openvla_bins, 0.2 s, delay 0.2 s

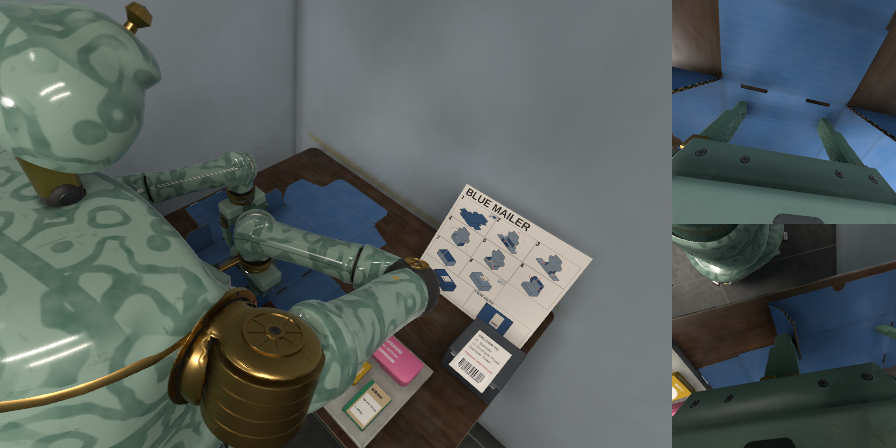R -179 146 890, -17 61 77, -68 -64 36, 0. L -238 23 1079, -5 73 68, 72 -45 53, 99. Base. Camera 1532, 8 -70 -71

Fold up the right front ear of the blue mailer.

121 132 142 133 124 132 0 128 128 128 128 128 128 232 128 128 128
